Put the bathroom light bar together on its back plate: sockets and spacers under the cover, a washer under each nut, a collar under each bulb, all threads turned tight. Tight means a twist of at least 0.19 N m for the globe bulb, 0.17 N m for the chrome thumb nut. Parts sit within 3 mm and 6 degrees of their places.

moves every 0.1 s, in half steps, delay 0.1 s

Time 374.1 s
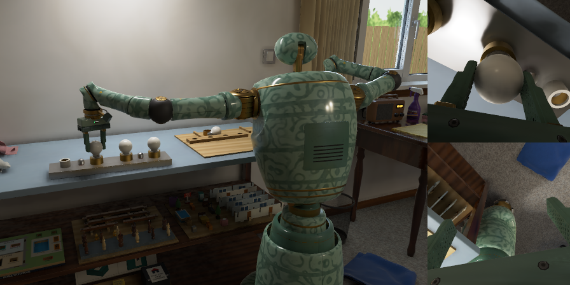C517 R649596726500600500600500495110e705556682 L388615591499600499418498443052e456570568

L501500502500612500500
L503498501500614500500
L503498501500612500500
Re501500502 L503498501500612500500e497510505
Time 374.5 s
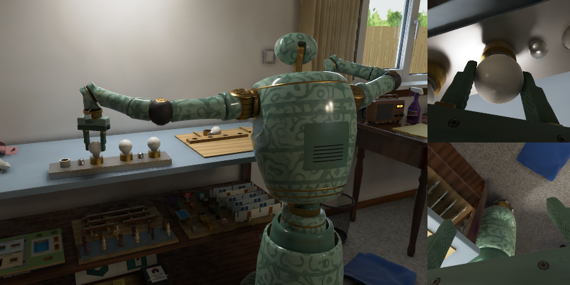C517 R649596726500600500600500495110e705556682 L388615591499600499403499522052e456571568

L502498499499612498500
L502500499499612498500
L502500499500612500500
L504498499500612500500
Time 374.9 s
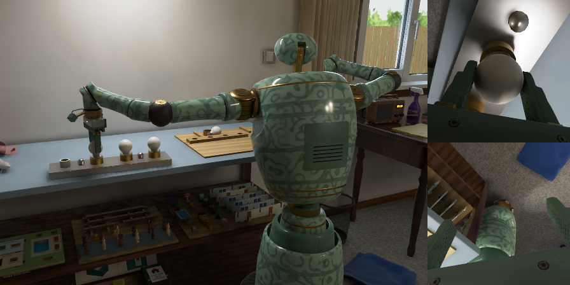C517 R649596726500600500600500495110e705556682 L388616591499600499451500587052e456573569

Re501500502 L502498499500614500500e499510504
L502498499500612500500
L502498499500604500500
L502498499500568500500
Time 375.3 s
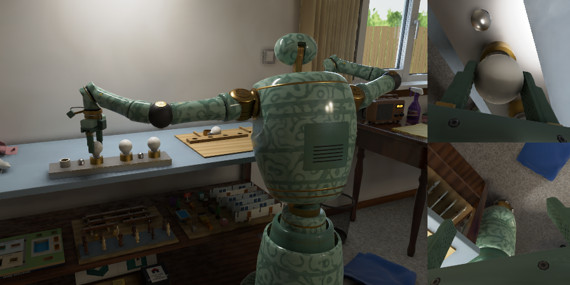C517 R649596726500600500600500495110e705556682 L388616591499600500522501598052e456574569

hold
hold
hold
L502498499499500498511
L502498499499490498500
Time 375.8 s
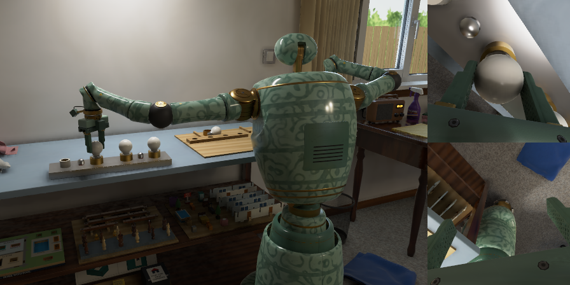C517 R649596726500600500600500495110e705556682 L388616591499600500549501587052e456574569

L502498499502452499500
L499500498502412499500
L499500498499392498500e499496498
L500500500499388498500
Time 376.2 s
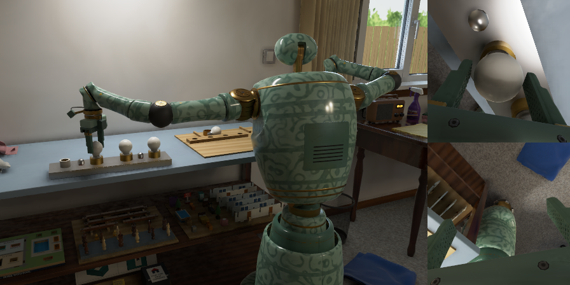C517 R649596726500600500600500495110e705556682 L388616591500600500517500599063e456573569

L502498499500386500500
L501498497500388500500e499500496
L501498497501388497500
L500500500501388497500
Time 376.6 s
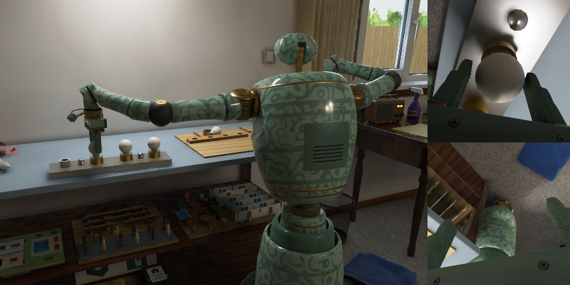C517 R649596726500600500600500495110e705556682 L388616591499600499438500579063e456573568

L500500500499388498500
L500498500500388500500
L500498500500388500500e497498499
L502500499499388498500
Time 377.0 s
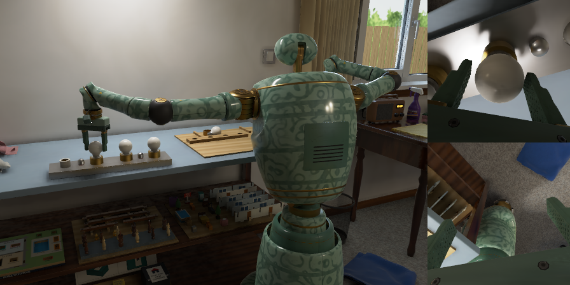C517 R649596726500600500600500495110e705556682 L388616591499600499400499507063e456571568

L500500500501388497500
L499500498500388500500
L500498500500388500500e501498497
L502498499502388499500
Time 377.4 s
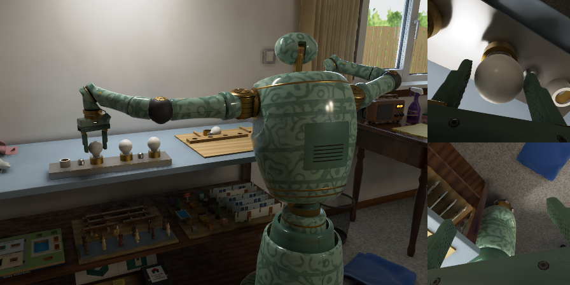C517 R649596726500600500600500495110e705556682 L388616591499600499428499430063e456570568

L502500499501388497500
L501500497501388497500
L500498500500388500500e498498501
L500498500500388500500
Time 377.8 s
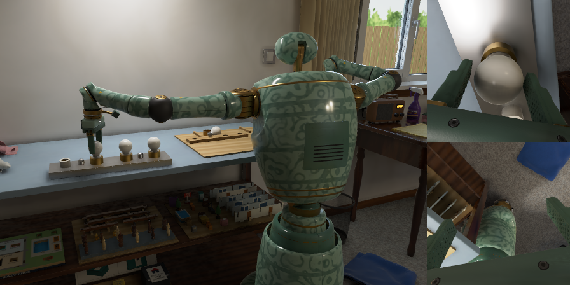C517 R649596726500600500600500495110e705555682 L388616591500600500503500400063e456568568

L500498500501388497500
L501500497501388497500
L500500500500388500500
L500498500500396500460e501498497
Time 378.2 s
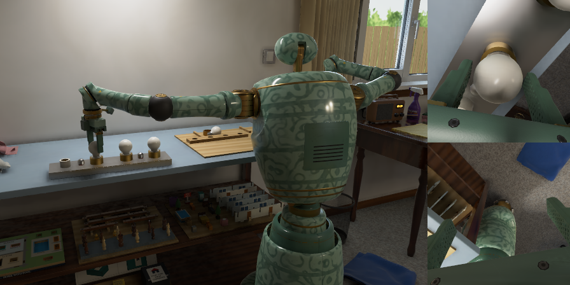C517 R649596726500600500600500495110e705556682 L388616591500600500577500436063e456567568

L500498500500436500460
L502500499500486500460
L502500499500544500490
L501500497500588500490
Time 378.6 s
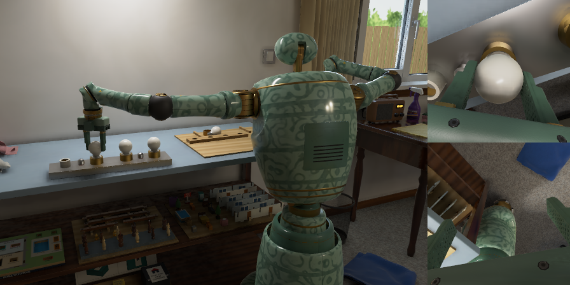C517 R649596726500600500600500495110e705556682 L388616591500600499597500478052e456567568

L499500498500608500490
L500500500500612500500
L502500499499614503500e497512499
L502500499501614502500
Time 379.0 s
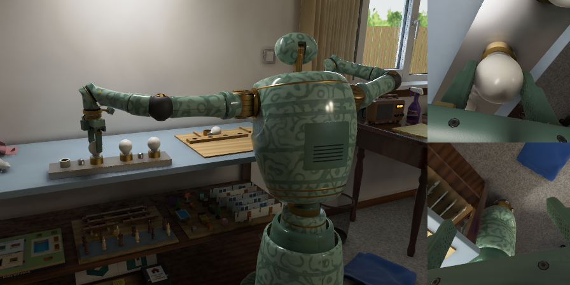C517 R649596726500600500600500495110e705556682 L388616591500600499558499418052e456567568

L499500498500612500500
L500500500500612500500
L500500500501612502500
L500500500501614502500
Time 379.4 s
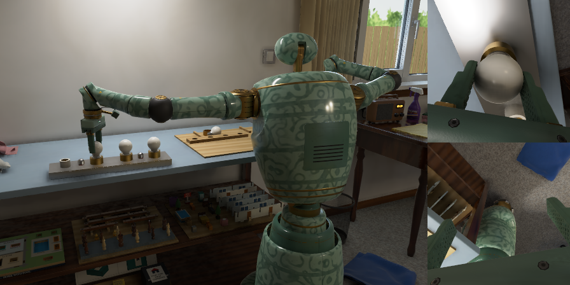C517 R649596726500600500600500495110e705556682 L388616591500600499478499402052e456569568

L500500500501612502500e499512498
L500500500500612500500
L501500502500612500500
L503500501501612502500
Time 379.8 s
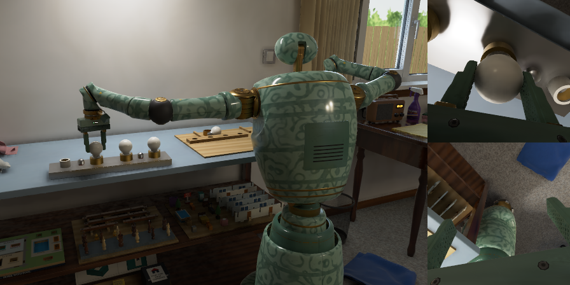C517 R649596726500600500600500495110e705555682 L388616591500600499413499451052e456570568

L503500501503612501500
L502500499502612499500e498510501
L502500499500612500500
L502500499500614500500
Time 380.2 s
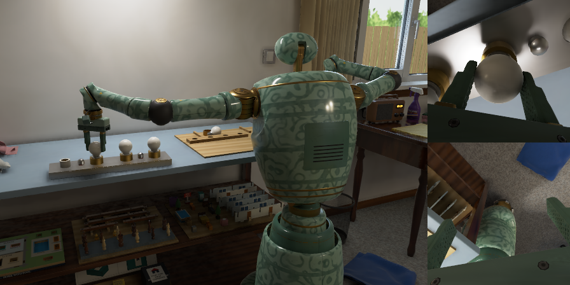C517 R649596726500600500600500495110e705555682 L388616591499600499405499532052e456572568

L502500499500612500500
L500500500500612500500e497508503
L500500500500612500500
L502500499500612500500
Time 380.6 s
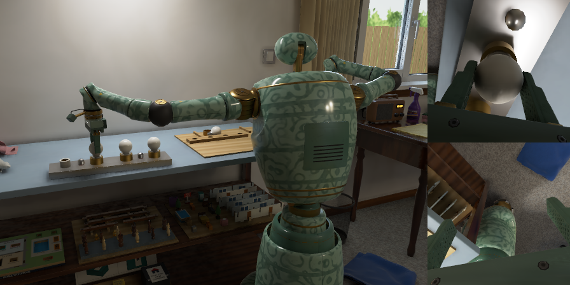C517 R649596726500600500600500495110e705556682 L388616591499600499460500592052e456573568

L502500499501612502500
Re501500502 L502500499503604501500e501510502
L502500499502568499500
hold
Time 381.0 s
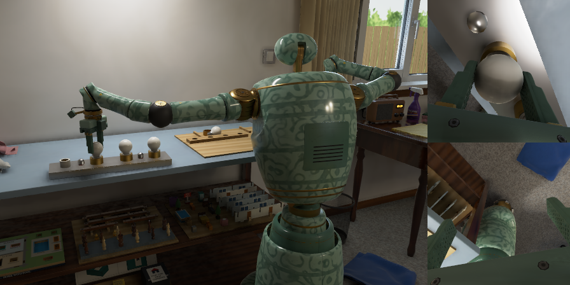C517 R649596726500600500600500495110e705556682 L388616591499600499531501595052e456574569

hold
L502500499502500499500
hold
hold
L502500499502498499511
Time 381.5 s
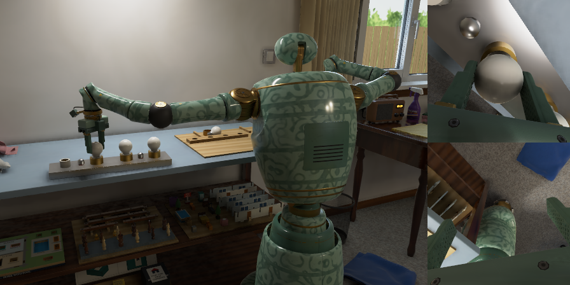C517 R649596726500600500600500495110e705556682 L388616591500600499550501587052e456574569

L502500499502488499500
L502500499502448499500
L500498500500404500500
L500498500499382498500
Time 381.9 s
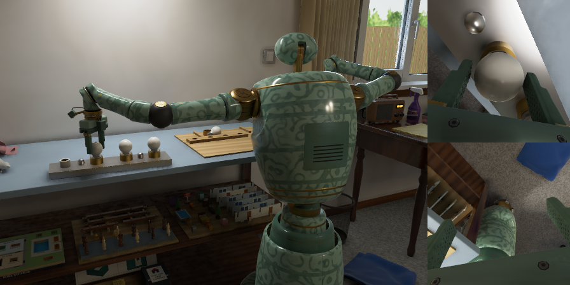C517 R649596726500600500600500495110e705556682 L388616591500600500526500597063e456574569

L500500500501380497500e499496498
L502500499502380499500
L501500497499380498500
L499498498499380498500e496496501
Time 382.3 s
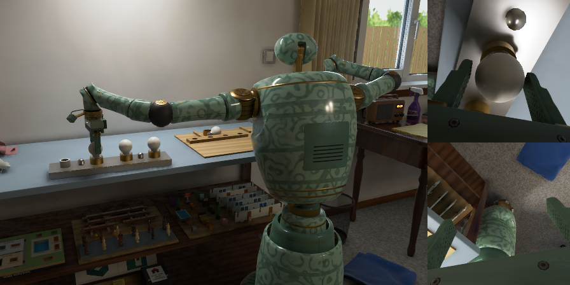C517 R649596726500600500600500495110e705556682 L388616591499600500441500581063e456573568

L500498500499380498500
L500500500500380500500
L500500500500380500500
L502498499501380497500e500498500
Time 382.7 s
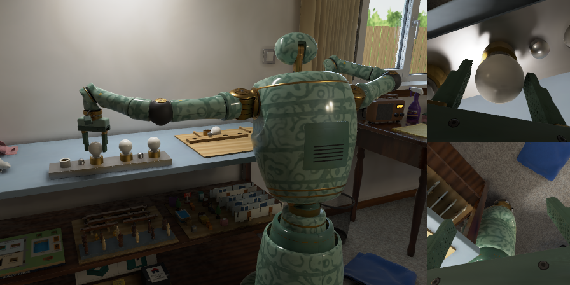C517 R649596726500600500600500495110e705556682 L388616591499600499401499515063e456571568

L502498499501380497500
L500500500500380500500
L500500500500380500500
L501498497501380497500
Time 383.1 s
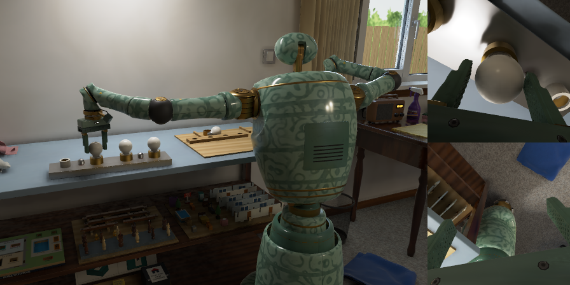C517 R649596726500600500600500495110e705556682 L388616591499600499434499425063e456570568

L501498497501380497500e500498500
L500500500499380498500
L500500500500380500500
L500500500500380500500
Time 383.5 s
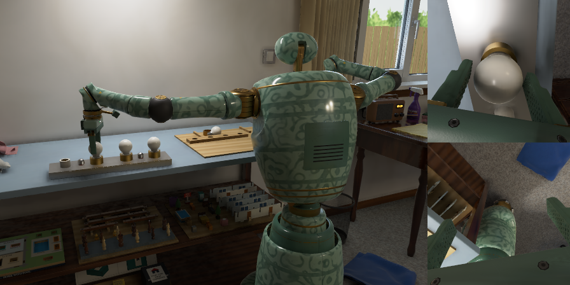C517 R649596726500600500600500495110e705556682 L388616591500600499518499402063e456569568

L500498500502380499500e498498501
L500498500501380497500
L502498499499388498460
L502498499500430500460
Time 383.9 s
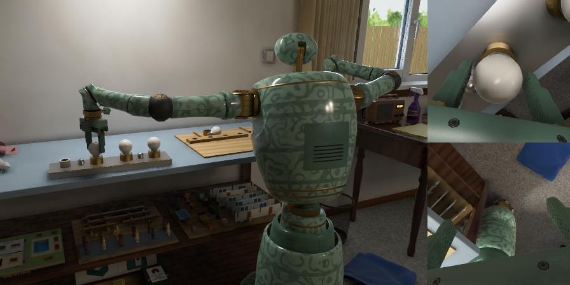C517 R649596726500600500600500495110e705556682 L388616591501600500588499452063e456568568

L499498498501484502460
L499500498501546502490
L499500498501594502490
L500500500501616502490e498512501
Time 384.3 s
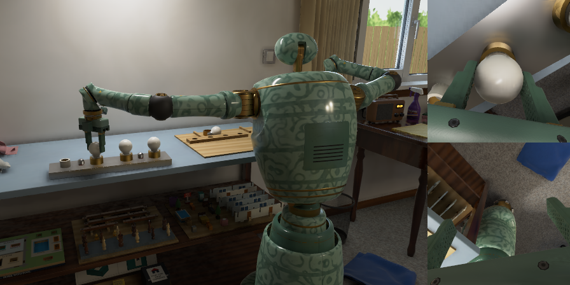C517 R649596726500600500600500495110e705556682 L388616591500600500586500449052e456567568

L500500500501618502500
L500500500501616502500
L500500500501616502500
L500500500501618502500
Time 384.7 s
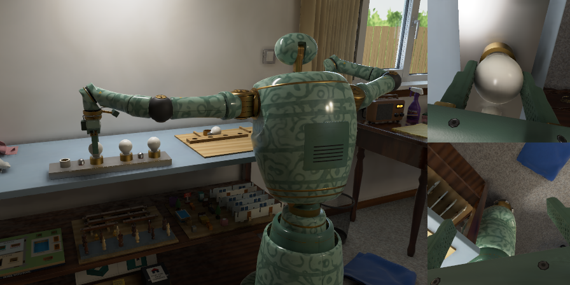C517 R649596726500600500600500495110e705556682 L388616591500600499516499401052e456568568

L500500500501620502500e499510498
L501500502501618502500
L501500502502616499500
L501500502502618499500
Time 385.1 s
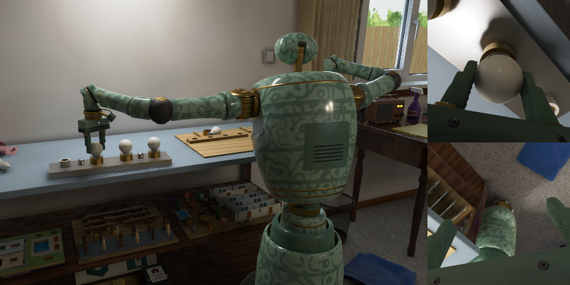C517 R649596726500600500600500495110e705556682 L388616590499600499442498418052e457570567

L501500502502618499500e499510503
L503500501502618499500
L503500501500616500500
L503500501500616500500
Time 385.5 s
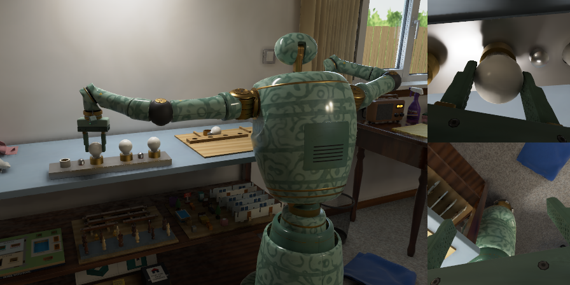C517 R649596726500600500600500495110e705556682 L388617591499600499400499492052e456571568

L503500501501612497500
L503500501501590497500e497508505
Re499494498 L504500499499566498500
L504500499499554498500
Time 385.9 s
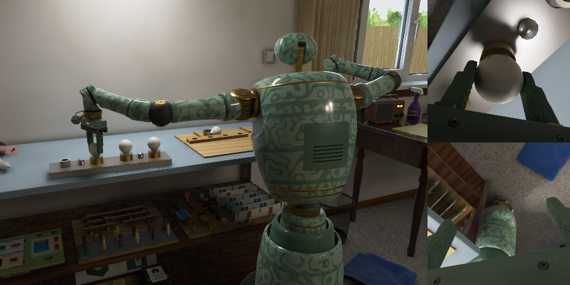C517 R649596726500600500600500495110e705556682 L388617591499600500428499569052e456572568

L504500499499550498500
L504500499499550498500
L504500499499550498500
L503500497499550498500
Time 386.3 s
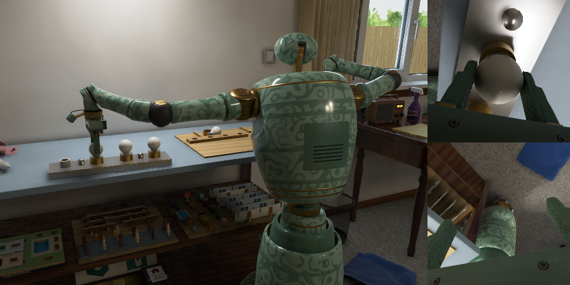C517 R649596726500600500600500495110e705555682 L388617591499600500455500589052e456573568

L503500497499550498500e497506503
L503500497499550498500
L502500499499548498500
L502500499499538498500
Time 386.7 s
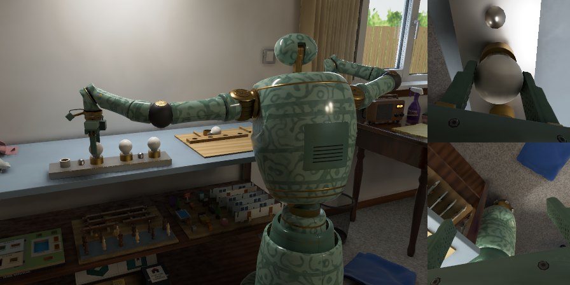C517 R649596726500600500600500495110e705556682 L388617591499600500490500599052e456574568

L501498497500498500500
hold
hold
hold
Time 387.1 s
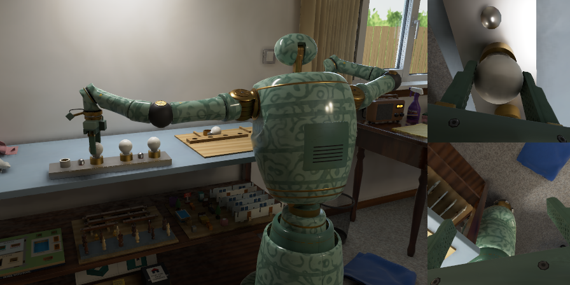C517 R649596726500600500600500495110e705556682 L388617591499600500499500600052e456573568

hold
L500498500500514500500
L500498500500526500500
L500498500500520500500
hold
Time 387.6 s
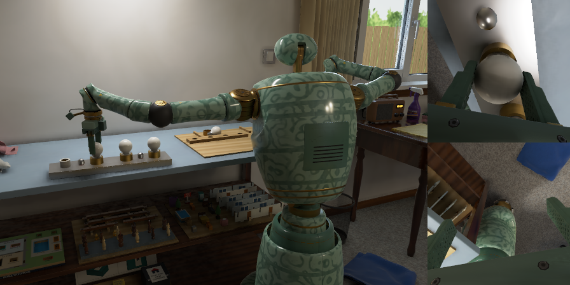C517 R649596726500600500600500495110e705556682 L388617591500600500509500600052e456573569

hold
L502498499500504500514
hold
hold
hold
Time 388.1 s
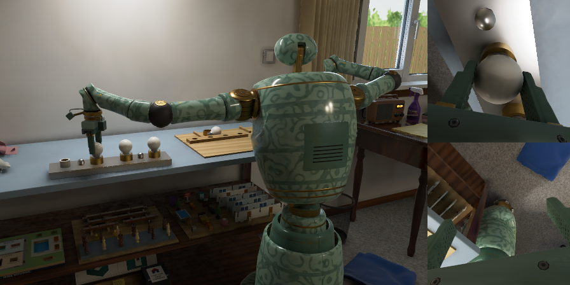C517 R649596726500600500600500495110e705556682 L388617591500600500511500599052e456573569

hold
hold
L499500498
hold
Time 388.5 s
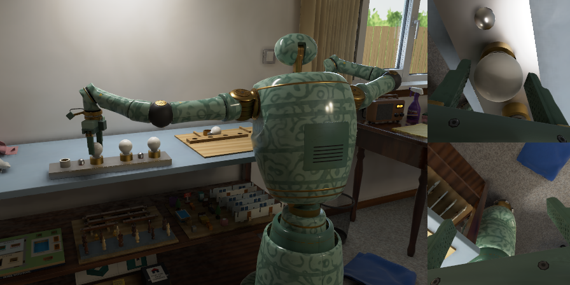C517 R649596726500600500600500495110e705556682 L388617591500600500512500599066e456573569

hold
hold
L502482499
L502462499
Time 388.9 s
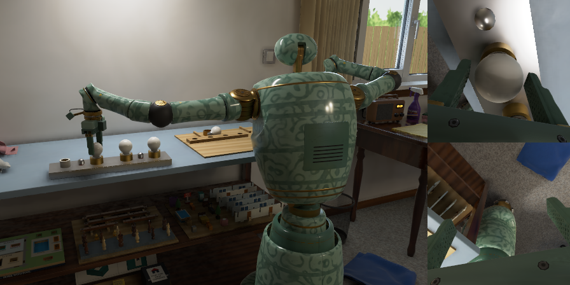C517 R649596726500600500600500495110e705556682 L388616591500600500512500599066e456573569

L503434501
L509416510
L530420535498502501500
L551436562498506501500
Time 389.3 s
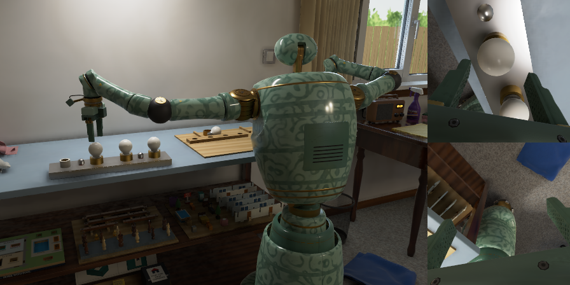C517 R649596726500600500600500495110e705556682 L389604592500600500512500599066e455571571

L570458583500510500500e509484482
L580474595499512498503e508472485
L583486600499514498500e506470492
L585496603501514497500e498476507
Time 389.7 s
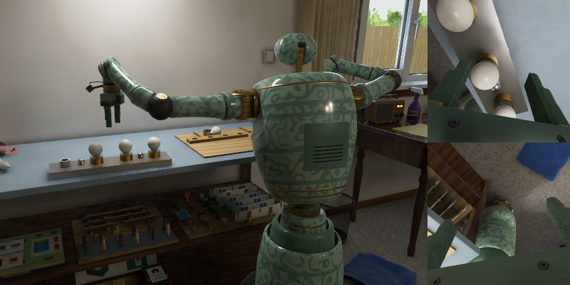C517 R649596726500600500600500495110e705556682 L404594611498600499519501598069e456567568

L586500601501516497500
L586500601501516497500
L586500601501514497500
L584500602501514497500
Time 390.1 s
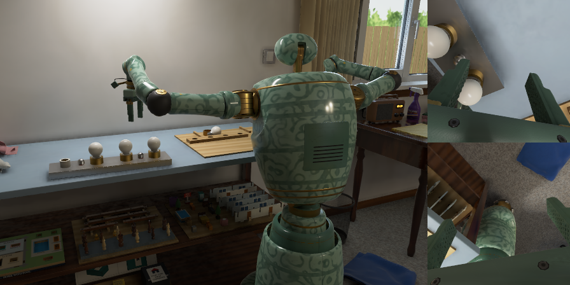C517 R649596726500600500600500495110e705556682 L419593630498600499529501596069e455564572

L584500602501516497500
L584500602499516498500
L584500602499514498500e484520589
L584500602501514497500e491502593
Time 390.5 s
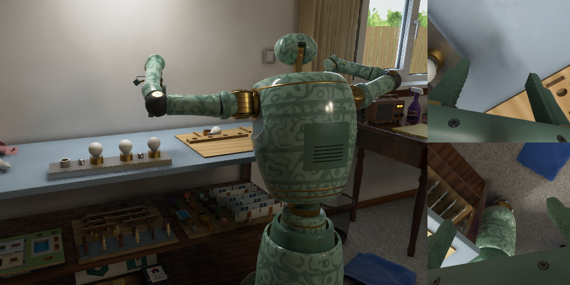C517 R649596726500600500600500495110e705556682 L439594655499600499541501591069e451568587

L583498598502516499500e498486587
L583498598500516500500e505474589
L581498598500514500500e511474595
L582498600501514497500e519480601
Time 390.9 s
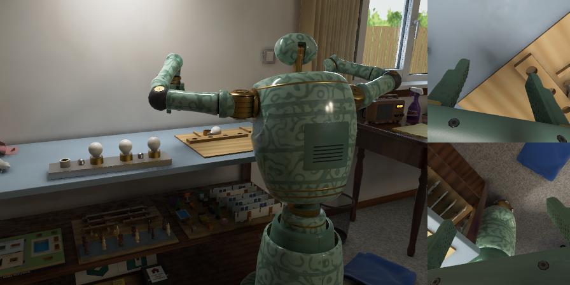C517 R649596726500600500600500495110e705555682 L457593676499600499551501586069e450566607

L582502600501514497500
L582502600502516499500
L580514596502516499500
L578528597502514499500
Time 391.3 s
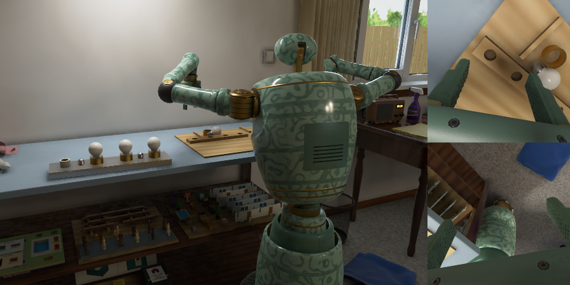C517 R649596726500600500600500495110e705555682 L474594698499600499560501580069e456563630

L572550589502514499500
L564572578502514499500
L548594560502510499500
L531606540502506499500
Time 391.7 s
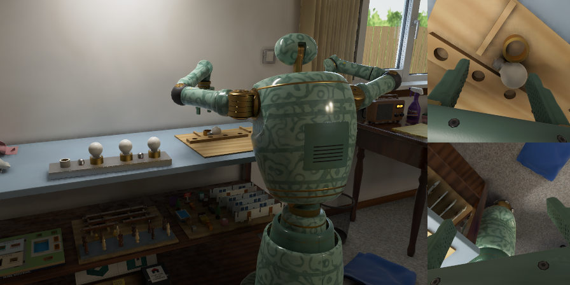C517 R649596726500600500600500495110e705555682 L489606716499600499568501573069e467569649

L517596520
L507572508
L501542502
L497518499
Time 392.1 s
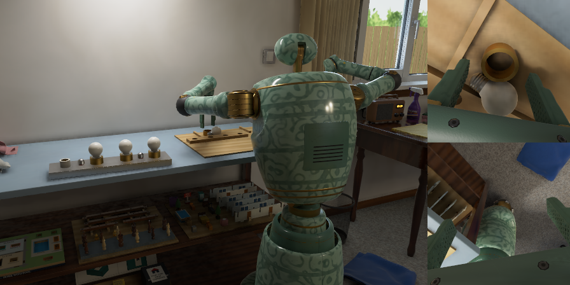C517 R649596726500600500600500495110e705556682 L493623720499600499569501572069e471581653

hold
L499500498
hold
hold
L502508499499500498500
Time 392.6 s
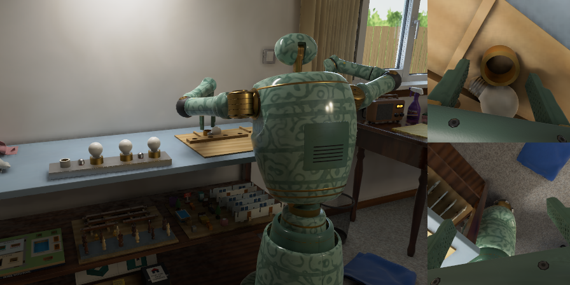C517 R649596726500600500600500495110e705555682 L492625720499600500569501572069e471583652

L502516499
L502522499
L502520499502500499500
L500512500
